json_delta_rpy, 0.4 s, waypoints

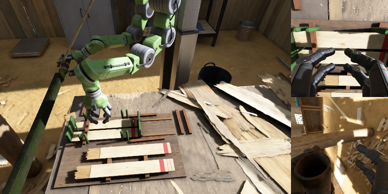R 611 -14 818, 87 4 -50, -50 -2 -87, 72, tips 18 -46 146, 18 42 147, -18 42 147, -18 -45 146. L 455 448 822, 1 0 -100, -98 22 -1, 18, tips 18 17 146, 18 -17 147, -18 -17 147, -18 17 147. Base. Camera 413 994 1438, -21 -69 -69, -95 30 0

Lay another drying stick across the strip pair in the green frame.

{"right": {"position": {"x": -0.2, "y": -0.6, "z": -5.1}, "rotation": {"roll": -0.2, "pitch": 0.1, "yaw": -0.1}, "thumb": {"thumb_x": 0.0, "thumb_y": 0.8, "thumb_z": 0.2}, "index": {"index_x": 0.0, "index_y": 1.0, "index_z": 0.0}, "middle": {"middle_x": 0.0, "middle_y": 1.0, "middle_z": 0.0}, "ring": {"ring_x": 0.0, "ring_y": 2.9, "ring_z": 0.4}}, "left": {"position": {"x": -107.2, "y": 15.5, "z": -0.5}, "rotation": {"roll": -0.2, "pitch": 0.6, "yaw": 0.0}, "thumb": {"thumb_x": 0.0, "thumb_y": -0.7, "thumb_z": 0.0}, "index": {"index_x": 0.0, "index_y": -0.1, "index_z": 0.0}, "middle": {"middle_x": 0.0, "middle_y": -0.3, "middle_z": 0.1}, "ring": {"ring_x": 0.0, "ring_y": 0.3, "ring_z": 0.1}}, "base": {"forward": -0.1, "left": -0.1, "turn_left": 0.0}}
